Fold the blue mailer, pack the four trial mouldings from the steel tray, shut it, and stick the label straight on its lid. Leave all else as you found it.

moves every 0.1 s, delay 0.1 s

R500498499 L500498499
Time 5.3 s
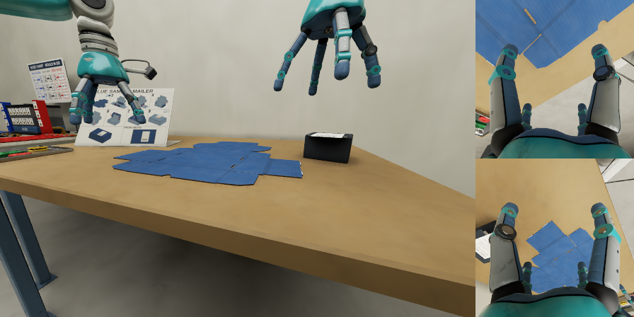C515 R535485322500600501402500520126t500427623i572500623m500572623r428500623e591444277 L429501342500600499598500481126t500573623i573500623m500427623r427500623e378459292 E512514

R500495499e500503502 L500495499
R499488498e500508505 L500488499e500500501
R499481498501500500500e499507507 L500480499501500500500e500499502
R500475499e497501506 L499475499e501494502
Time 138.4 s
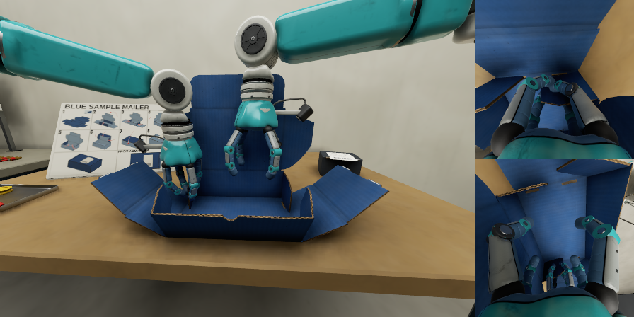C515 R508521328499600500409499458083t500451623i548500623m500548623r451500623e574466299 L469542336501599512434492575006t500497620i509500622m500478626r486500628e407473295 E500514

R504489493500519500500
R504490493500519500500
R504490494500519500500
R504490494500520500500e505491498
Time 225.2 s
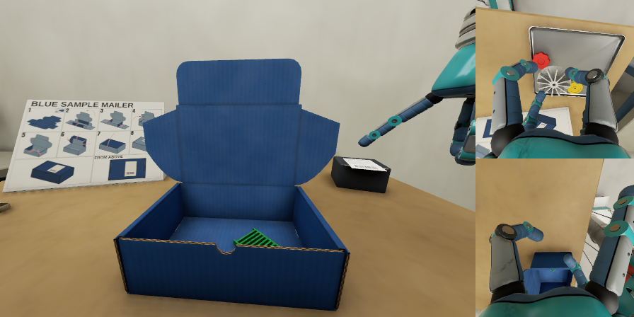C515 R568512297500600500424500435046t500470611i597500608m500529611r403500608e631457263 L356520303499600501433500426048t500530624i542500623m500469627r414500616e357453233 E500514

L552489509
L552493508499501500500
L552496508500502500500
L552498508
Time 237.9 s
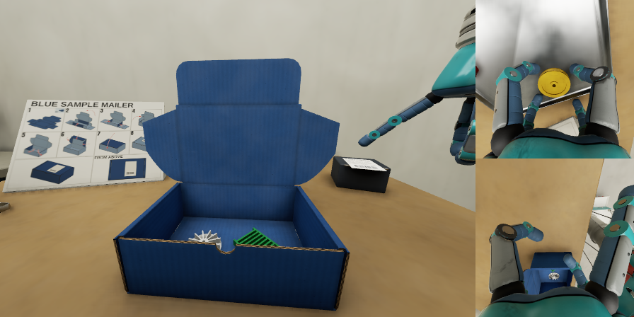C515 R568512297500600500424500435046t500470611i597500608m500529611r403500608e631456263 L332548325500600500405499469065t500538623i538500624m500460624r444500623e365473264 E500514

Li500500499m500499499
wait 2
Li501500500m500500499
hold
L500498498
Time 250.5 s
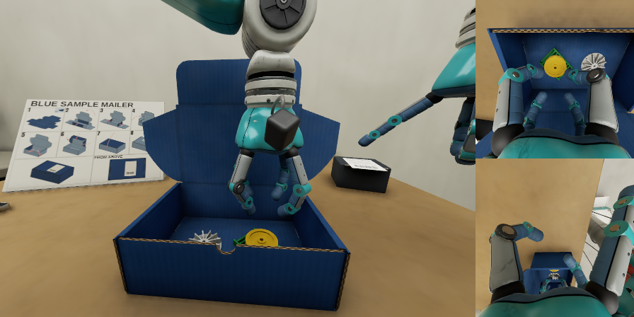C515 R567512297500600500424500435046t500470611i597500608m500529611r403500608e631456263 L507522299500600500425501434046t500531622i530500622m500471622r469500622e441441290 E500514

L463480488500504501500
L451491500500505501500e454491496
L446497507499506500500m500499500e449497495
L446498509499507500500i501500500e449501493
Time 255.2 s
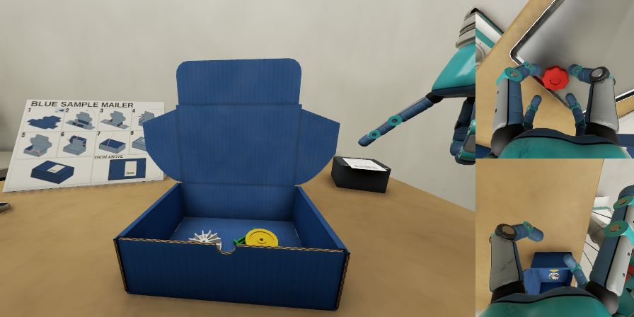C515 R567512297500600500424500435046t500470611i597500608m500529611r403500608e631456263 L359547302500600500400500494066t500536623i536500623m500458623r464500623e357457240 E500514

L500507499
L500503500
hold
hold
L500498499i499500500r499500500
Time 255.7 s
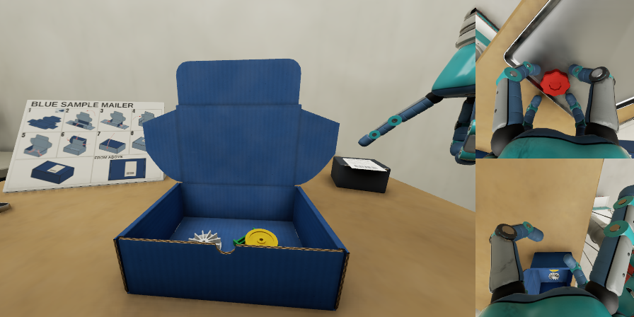C515 R567512297500600500424500435046t500470611i597500608m500529611r403500608e631456263 L359548303500600500400500494066t500536623i537500623m500458623r464500623e357458241 E500514

L500497499r498500501
L500497499
Lr499500500
Lr501500500
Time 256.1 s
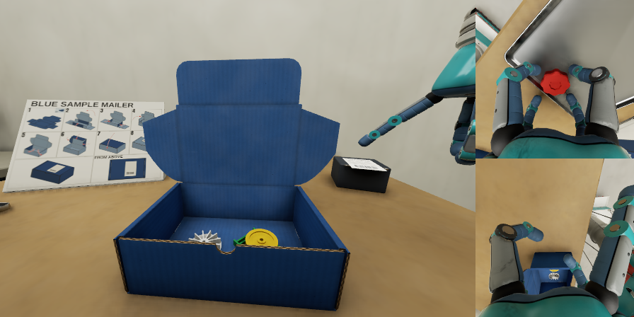C515 R567512297500600500424500435046t500470611i597500608m500529611r403500608e631456263 L359548302500600500400500494066t500536623i536500623m500458623r463500623e357458240 E500514

hold
Li490500500r509500500
Li492500502r509500502
Li492500502r509500502
Li490500501r510500501
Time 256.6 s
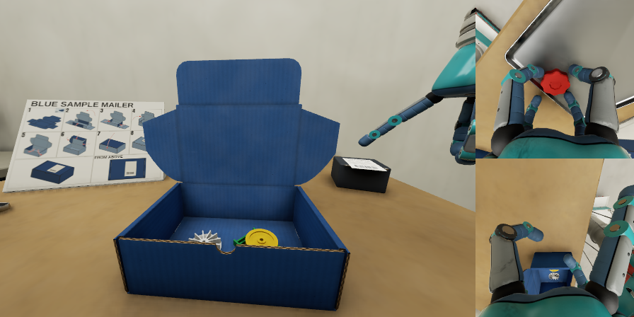C515 R567512297500600500424500435046t500470611i597500608m500529611r403500608e631456263 L359548302500600500400500494066t500536623i529500625m500458623r470500625e357458240 E500514

Li488500499r512500499
Li487500498r513500498
Li486500497r514500497
hold
hold
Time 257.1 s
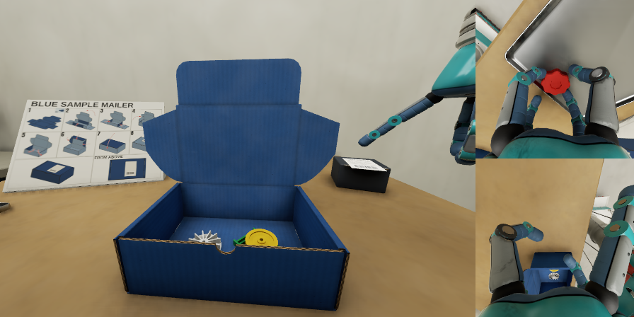C515 R567512297500600500424500435046t500470611i597500608m500529611r403500608e631456263 L359547303500600500400500494066t500536623i526500626m500458623r472500627e357458240 E500514

Li486500496
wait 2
L500497499
L500494499
L500489500
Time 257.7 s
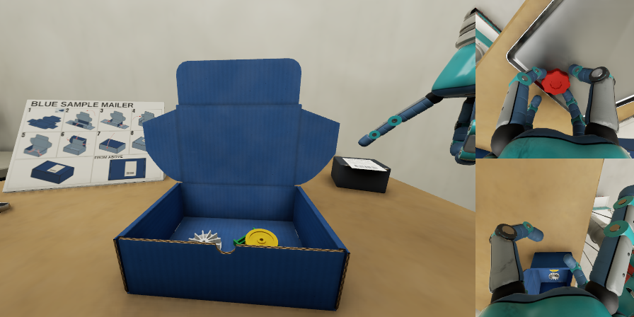C515 R567512297500600500424500435046t500470611i597500608m500529611r403500608e631456263 L359547302500600500400500493066t500536623i526500626m500458623r472500627e357457239 E500514

L500485500
L500479500
L500477499
L500484499
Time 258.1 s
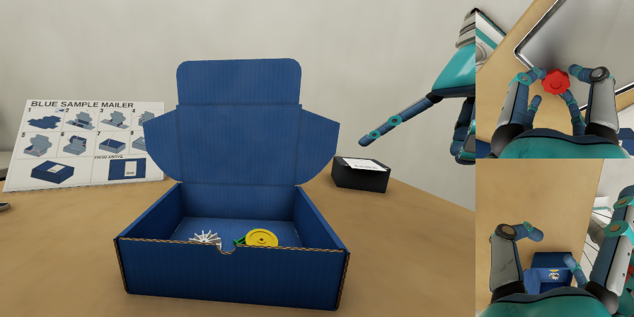C515 R567512297500600500424500435046t500470611i597500608m500529611r403500608e631456263 L359538302500600500400500494066t500536623i526500626m500458623r472500627e357456236 E500514

hold
hold
hold
L503488499
L509476499
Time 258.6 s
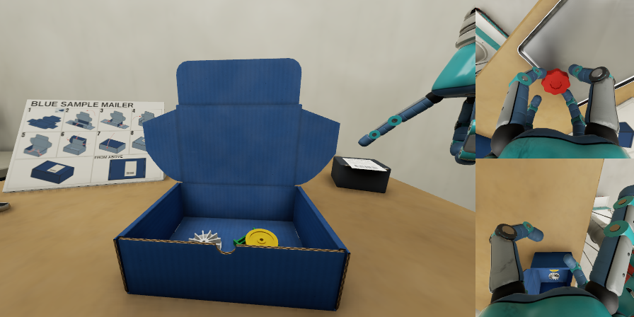C515 R567512297500600500424500435046t500470611i597500608m500529611r403500608e631456263 L360537302500600500400500494066t500536623i526500626m500458623r472500627e357456236 E500514

L523471498501498500500
L537473498500495500500
L544475498500494500500
L547477498500495500500
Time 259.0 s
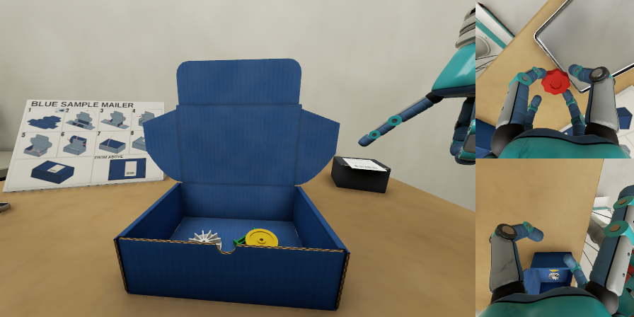C515 R567512297500600500424500435046t500470611i597500608m500529611r403500608e631456263 L371526302500600500401500489066t500536623i526500626m500458623r472500627e357453234 E500514

L548480497500494500500e505491510
L548482498500494500500
L549486500500493500500
L551492500500493500500
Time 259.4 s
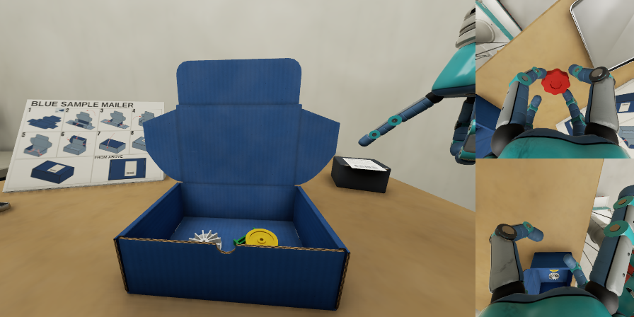C515 R567512297500600500424500435046t500470611i597500608m500529611r403500608e631456263 L394518302500600500402500479066t500536623i526500626m500458623r472500627e359450240 E500514

L552495500500492499500
L552497501500492499500e517488531
L551498500500492500500
L551499499500491500500
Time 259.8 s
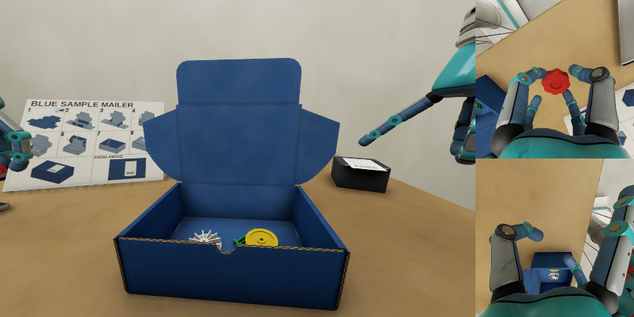C515 R567512297500600500424500435046t500470611i597500608m500529611r403500608e631456263 L417517302499600500405499468066t500536623i526500626m500458623r472500627e367445254 E500514

L551499498500491499500
L552499497501491499500
L552499495501491499500e533489532
L551498494500491499500
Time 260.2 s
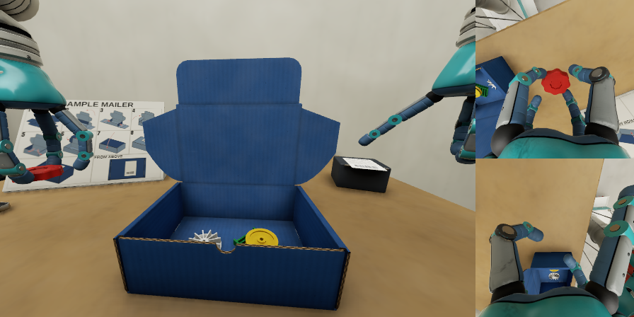C515 R567512297500600500424500435046t500470611i597500608m500529611r403500608e631456263 L436517302500600500410500457066t500536623i526500626m500458623r472500627e379441268 E500514

L551499494500491500500
L551500495500491500500
L551501496500492499500e544494525
L551502497500492499500
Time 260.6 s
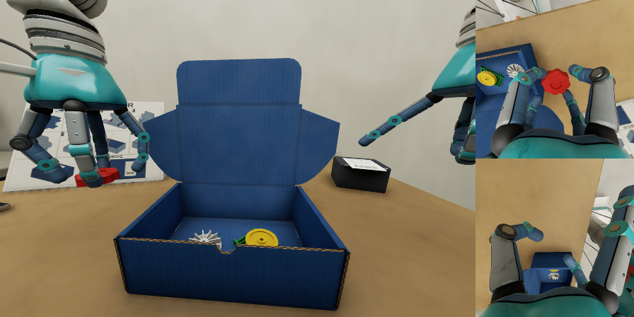C515 R567512297500600500424500435046t500470611i597500608m500529611r403500608e631456263 L461517300500600500417500444066t500536623i526500626m500458623r472500627e397438280 E500514

L551503497500492499500
L550504498500493500500
L542503499501494500500
L531502499501496499500e530500507
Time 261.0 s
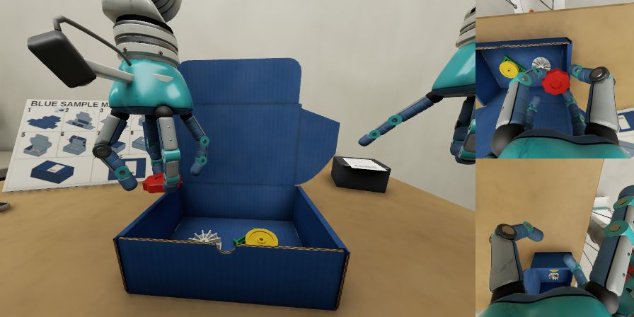C515 R567512297500600500424500435046t500470611i597500608m500529611r403500608e631456263 L480519299499600500423499436066t500536623i526500626m500458623r472500627e416438288 E500514

L516500499500498499500e516499502
L505499499
hold
hold
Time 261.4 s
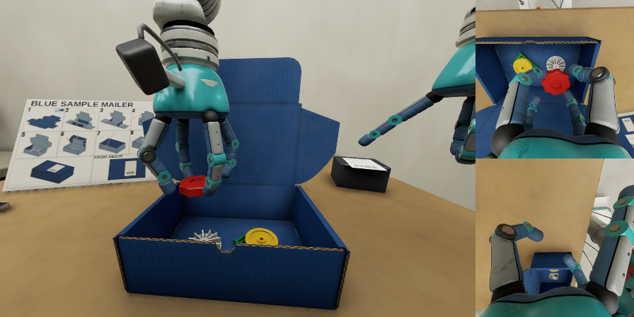C515 R567512297500600500424500435046t500470611i597500608m500529611r403500608e631456263 L486519299500600500425500434066t500536623i526500626m500458623r472500627e421438289 E500514

hold
hold
hold
L499499500
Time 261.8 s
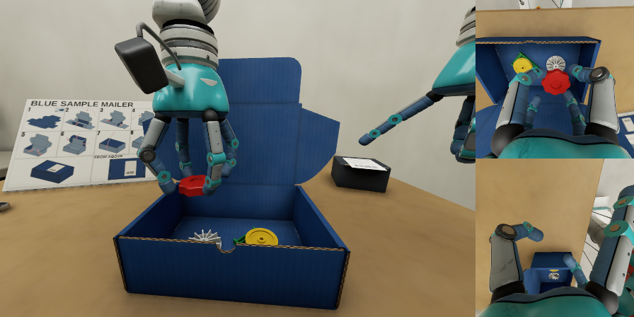C515 R567512297500600500424500435046t500470611i597500608m500529611r403500608e631456263 L486519299500600500425500434066t500536623i526500626m500458623r472500627e420438289 E500514

hold
hold
hold
L501513510
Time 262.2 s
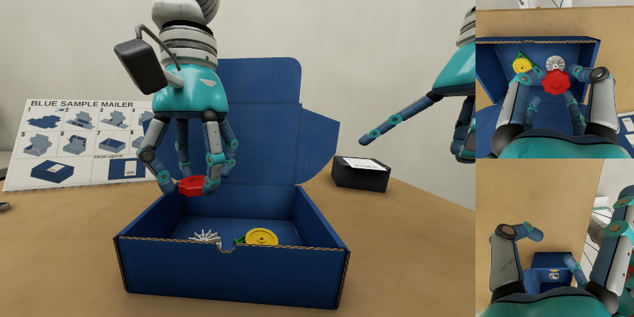C515 R567512297500600500424500435046t500470611i597500608m500529611r403500608e631456263 L486520299500600500425500434066t500536623i526500626m500458623r472500627e420438289 E500514

L501528518
L500539514500499500500
L500540504
L500533499e508516507
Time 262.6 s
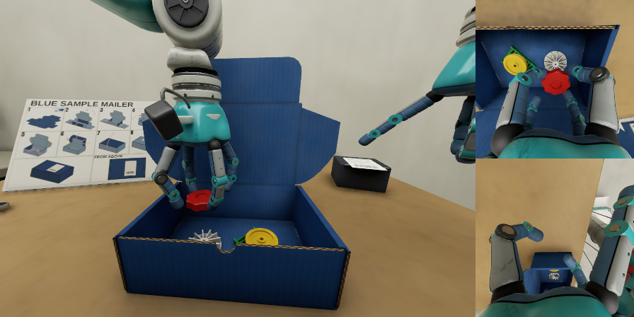C515 R567512297500600500424500435046t500470611i597500608m500529611r403500608e631456263 L486535305500600500425500434066t500536623i526500626m500458623r472500627e423448293 E500514

L500523499
L500515499
L500510499
L500506499
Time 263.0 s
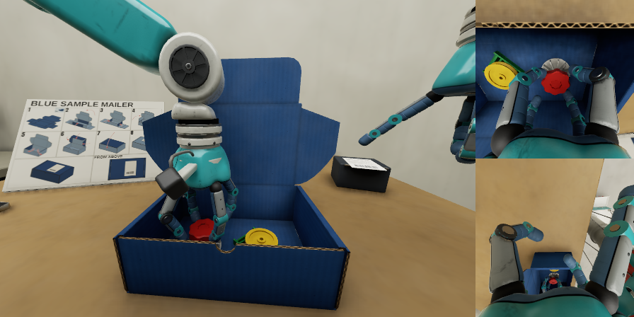C515 R567512297500600500424500435046t500470611i597500608m500529611r403500608e631456263 L486543305500600500425500433066t500536623i526500626m500458623r472500627e425452295 E500514

L500504499
hold
hold
hold
